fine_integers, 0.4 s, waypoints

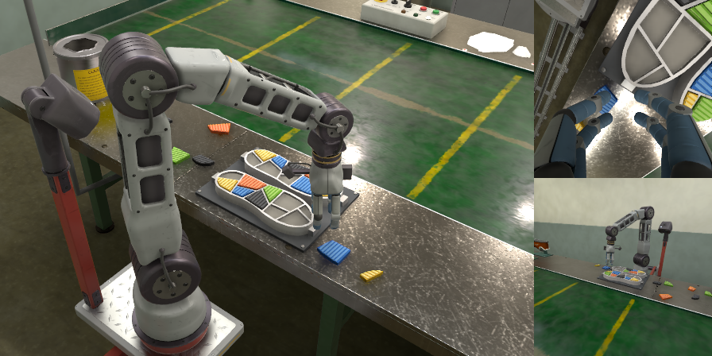R 621 -193 70, 1 -6 -100, 81 59 -2, 32, tips 18 -24 147, 18 24 146, -18 24 146, -18 -24 146. Camera -170 -614 879, 63 46 -62, 60 -80 2
62131,-19327,6980,14054,27656,-709,3170,1814,-2409,14668,1842,2360,14627,-1842,2396,14638,-1842,-2373,14625

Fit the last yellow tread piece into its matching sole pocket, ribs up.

60379,-33434,4888,9057,30079,-89,3197,1818,-2418,14666,1842,2383,14628,-1842,2443,14607,-1842,-2385,14620
